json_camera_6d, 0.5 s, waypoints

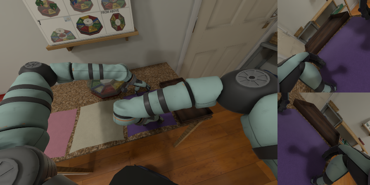R 63 149 450, 8 66 75, 98 -21 8, 54, tips 13 6 105, 18 73 105, 3 73 105. L 23 5 581, 8 66 75, -98 21 -7, 54, tips 12 -6 104, 18 -73 105, 3 -73 105. Base. Head 20 36. Camera 1265, -8 -66 -75
{"right": {"position": [0.063, 0.149, 0.450], "rotation": [-0.204, -0.722, 0.661, 0.975, -0.207, 0.075], "gripper": 0.054, "thumb": [0.013, 0.006, 0.105], "index": [0.018, 0.073, 0.105], "middle": [0.003, 0.073, 0.105]}, "left": {"position": [0.023, 0.005, 0.581], "rotation": [0.203, 0.723, -0.661, -0.976, 0.207, -0.073], "gripper": 0.054, "thumb": [0.012, -0.006, 0.104], "index": [0.018, -0.073, 0.105], "middle": [0.003, -0.073, 0.105]}, "base": [0.000, 0.000, 0.000], "head": [0.351, 0.621]}

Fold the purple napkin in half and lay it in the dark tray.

{"right": {"position": [0.064, 0.154, 0.459], "rotation": [-0.203, -0.723, 0.660, 0.976, -0.206, 0.075], "gripper": 0.055, "thumb": [0.012, 0.006, 0.105], "index": [0.018, 0.073, 0.105], "middle": [0.003, 0.073, 0.105]}, "left": {"position": [0.024, 0.011, 0.589], "rotation": [0.204, 0.723, -0.660, -0.975, 0.208, -0.074], "gripper": 0.055, "thumb": [0.013, -0.006, 0.104], "index": [0.018, -0.073, 0.105], "middle": [0.003, -0.074, 0.105]}, "base": [0.000, 0.000, 0.000], "head": [0.352, 0.621]}
